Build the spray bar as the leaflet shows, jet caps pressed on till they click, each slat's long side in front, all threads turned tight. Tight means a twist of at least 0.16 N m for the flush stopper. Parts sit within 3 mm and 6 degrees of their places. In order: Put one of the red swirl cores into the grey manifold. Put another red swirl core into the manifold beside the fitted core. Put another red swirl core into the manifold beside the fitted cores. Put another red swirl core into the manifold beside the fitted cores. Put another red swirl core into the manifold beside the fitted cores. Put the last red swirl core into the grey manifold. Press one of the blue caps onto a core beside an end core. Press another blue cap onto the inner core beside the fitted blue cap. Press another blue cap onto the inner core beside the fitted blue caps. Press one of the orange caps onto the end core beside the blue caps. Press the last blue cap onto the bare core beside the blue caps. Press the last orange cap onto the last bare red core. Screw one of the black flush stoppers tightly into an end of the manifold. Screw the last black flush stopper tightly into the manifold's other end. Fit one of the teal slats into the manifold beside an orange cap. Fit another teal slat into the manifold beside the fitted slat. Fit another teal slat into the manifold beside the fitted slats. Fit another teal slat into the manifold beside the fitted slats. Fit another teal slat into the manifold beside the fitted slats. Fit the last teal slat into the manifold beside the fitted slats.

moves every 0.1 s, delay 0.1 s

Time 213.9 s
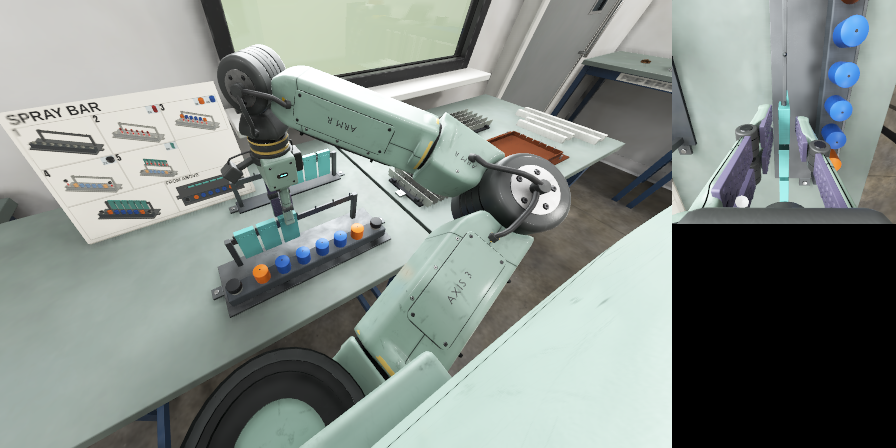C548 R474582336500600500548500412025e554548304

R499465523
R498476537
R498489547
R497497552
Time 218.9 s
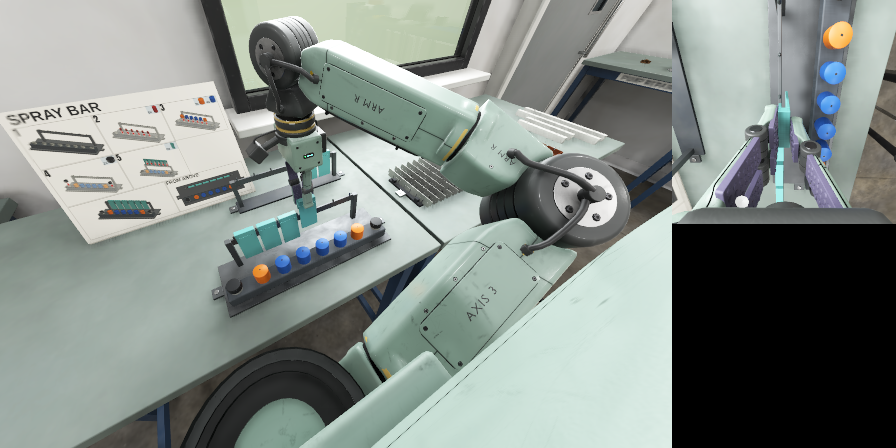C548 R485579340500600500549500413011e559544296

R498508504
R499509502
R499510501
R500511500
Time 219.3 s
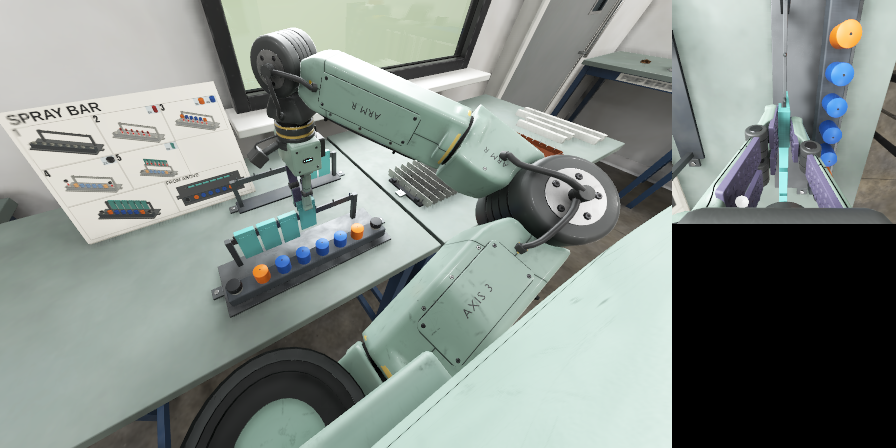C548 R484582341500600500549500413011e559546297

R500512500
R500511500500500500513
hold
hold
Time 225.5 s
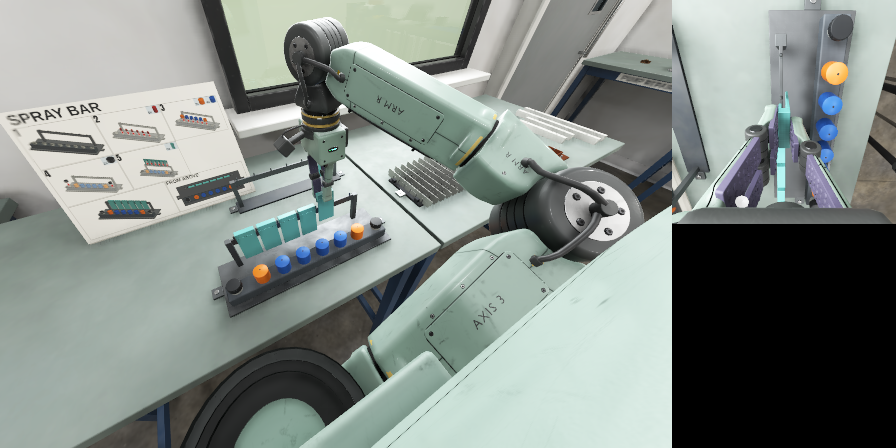C548 R494580346500600500548500412011e562547294

R499511501
R500511501
R500511500
R500510500501500501513
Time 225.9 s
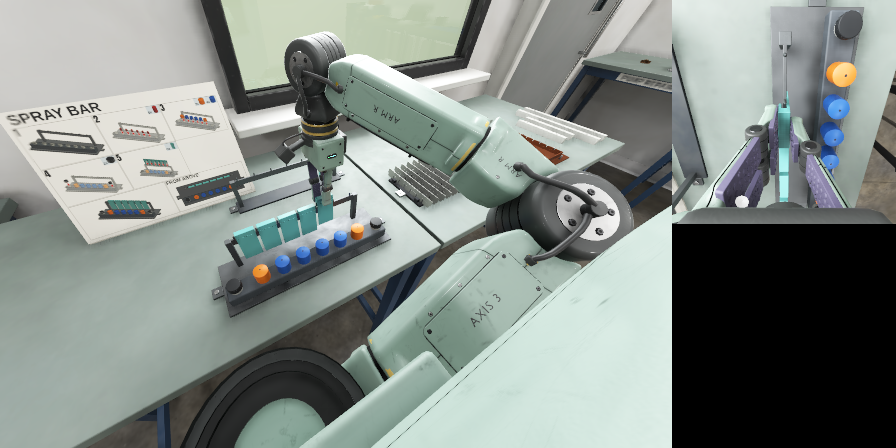C548 R494584347500600500548499412011e562549294

R500507500
R500503500500500500500
R500500500
hold
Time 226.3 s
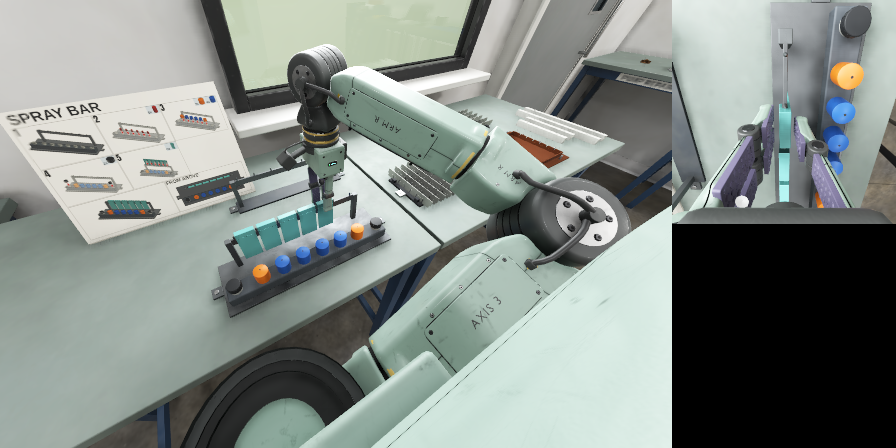C548 R494587347500600500548500412024e563551294

hold
hold
hold
hold
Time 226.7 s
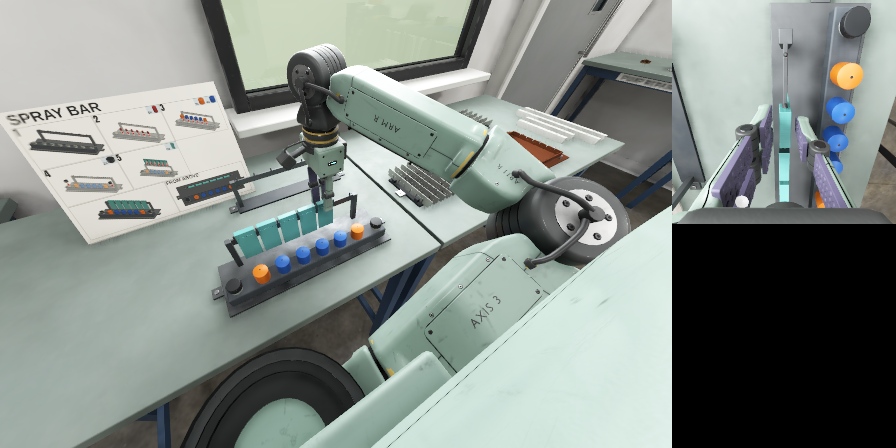C548 R494587347500600500548500412024e563550294

hold
R500488500
R500475501500500500504
R500462505
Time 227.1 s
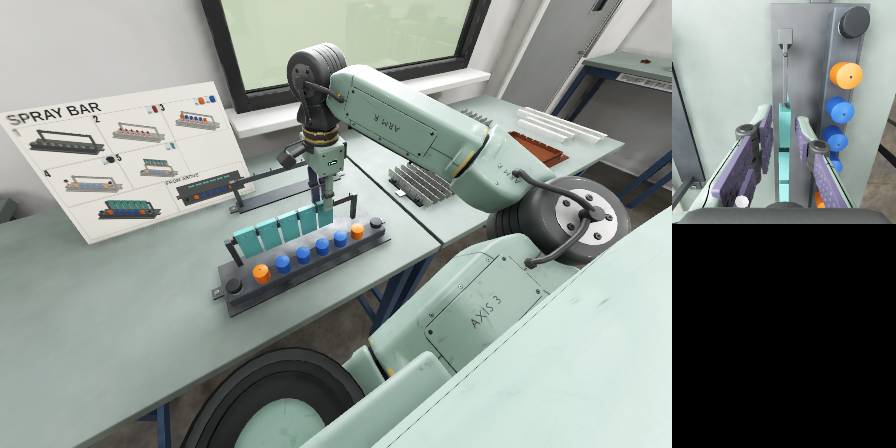C548 R494583347500600500548500412024e562548294

R499460512
R498472528
R497488543
R497500552
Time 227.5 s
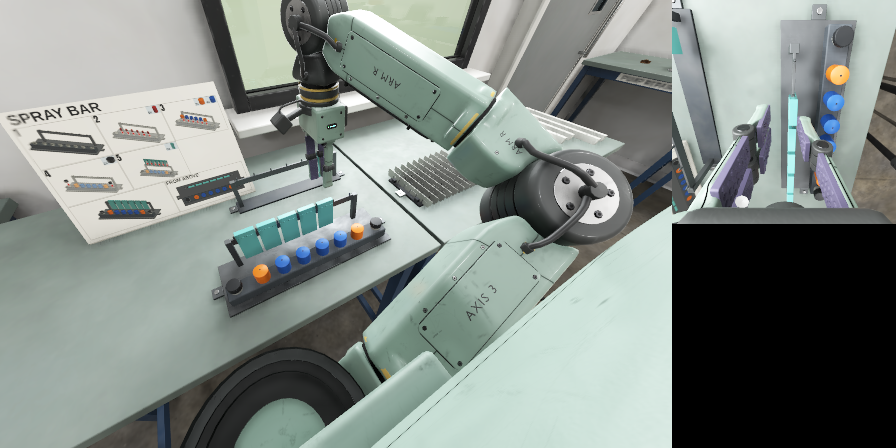C548 R494570352500600500548500412028e557543297

R497504554
R497504553
R497504554
R497505555
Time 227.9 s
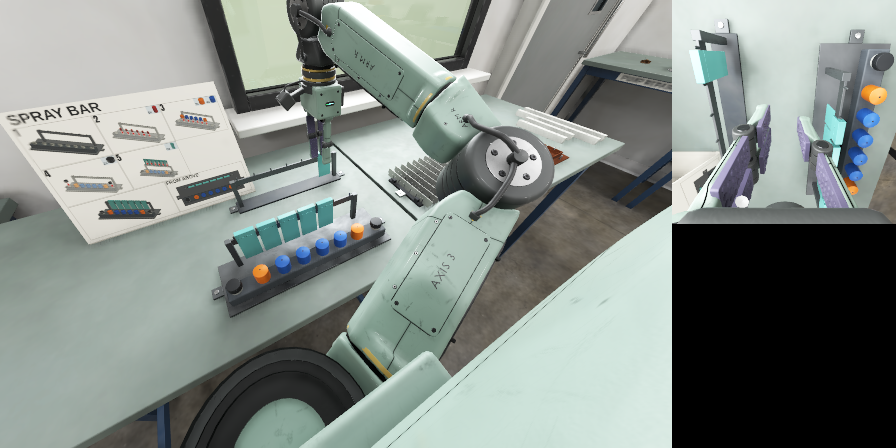C548 R493571373499600499548499412028e546543309

R497507553
R497515547
R498524541
R499532525
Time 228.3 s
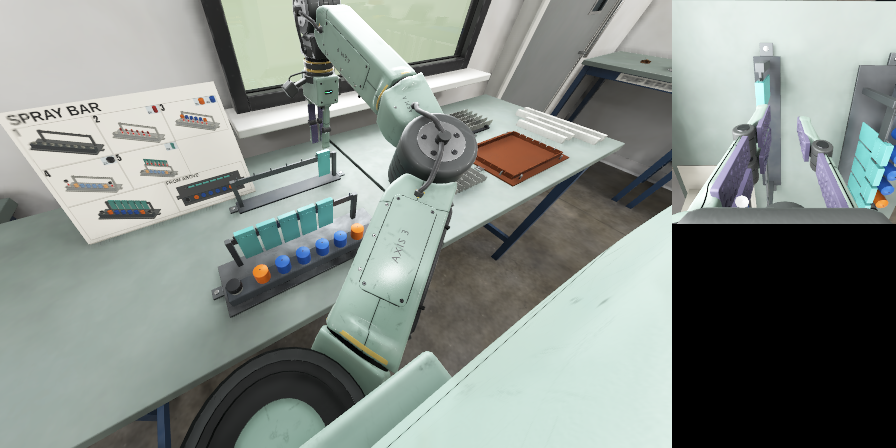C548 R492575396499600499548499412028e528546322

R500534510
R500525502
R500513500
R499505500
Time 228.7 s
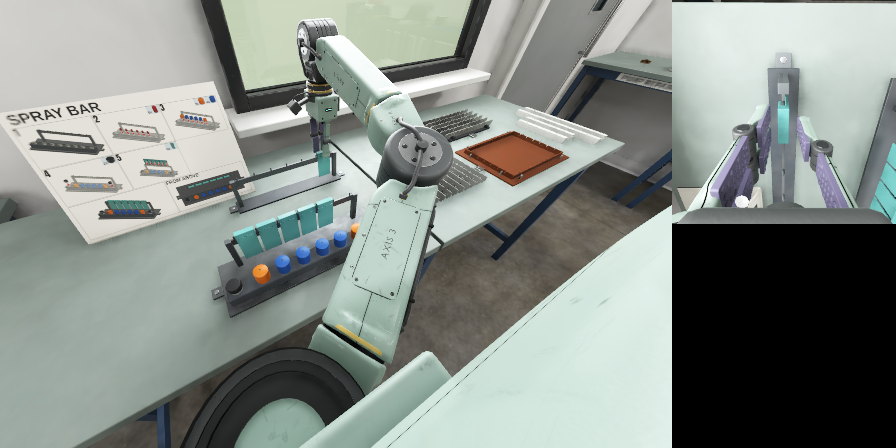C548 R491585401500600500548500412028e529550323

hold
hold
R501500500500500500472
hold
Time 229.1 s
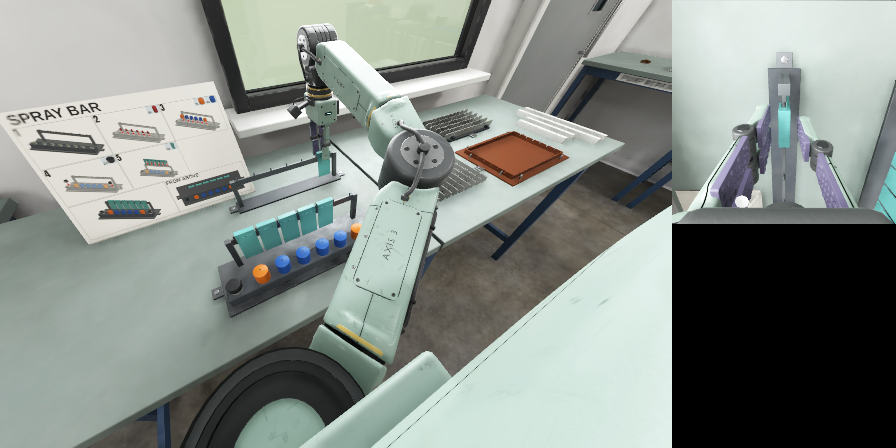C548 R491587401500600500548500412027e530551323

R500500500
hold
hold
hold
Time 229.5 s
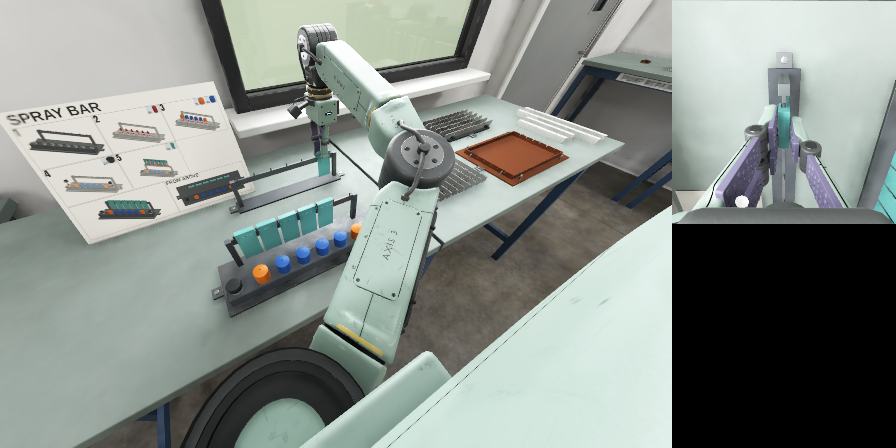C548 R491587401500600500548500412011e530551323

hold
hold
hold
hold
R501487498
